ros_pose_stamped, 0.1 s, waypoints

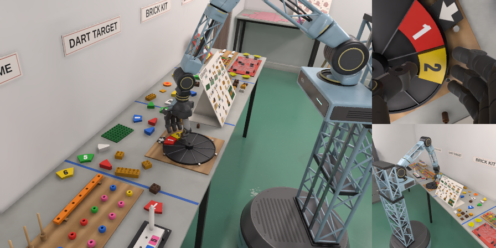R 706 -19 36, 3 -4 -100, 55 -83 5, 50, tips 0 -38 176, 30 35 178, 0 36 178, -30 35 178. Base. Camera 706 1174 826, -2 -85 -53, -100 -1 6
pose: {position: {x: 0.7060, y: -0.0192, z: 0.0358}, orientation: {x: 0.957, y: 0.289, z: 0.010, w: 0.022}}
gripper: {position: 0.0504}
thumb: {thumb_x: 0.0000, thumb_y: -0.0378, thumb_z: 0.1761}
index: {index_x: 0.0303, index_y: 0.0349, index_z: 0.1780}
middle: {middle_x: 0.0000, middle_y: 0.0359, middle_z: 0.1785}
ring: {ring_x: -0.0303, ring_y: 0.0350, ring_z: 0.1781}
base: {forward: 0.0000, left: 0.0000, turn_left: 0.000}

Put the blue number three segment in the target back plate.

pose: {position: {x: 0.7074, y: -0.0293, z: 0.0591}, orientation: {x: 0.957, y: 0.289, z: 0.010, w: 0.022}}
gripper: {position: 0.0565}
thumb: {thumb_x: 0.0000, thumb_y: -0.0405, thumb_z: 0.1761}
index: {index_x: 0.0303, index_y: 0.0379, index_z: 0.1779}
middle: {middle_x: 0.0000, middle_y: 0.0381, middle_z: 0.1785}
ring: {ring_x: -0.0303, ring_y: 0.0386, ring_z: 0.1780}
